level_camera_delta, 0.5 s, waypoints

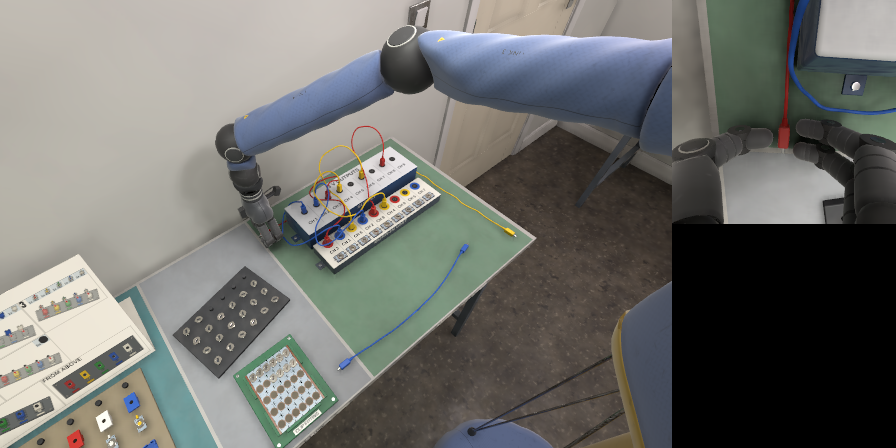R -255 919 685, 0 100 0, 62 0 -79, 25, tips 0 -25 158, 15 23 160, -15 22 160. Base. Camera 921, -3 79 62, 100 4 0

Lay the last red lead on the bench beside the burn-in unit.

R500500502499501499488t500507497i500494498m500495498 B500500500
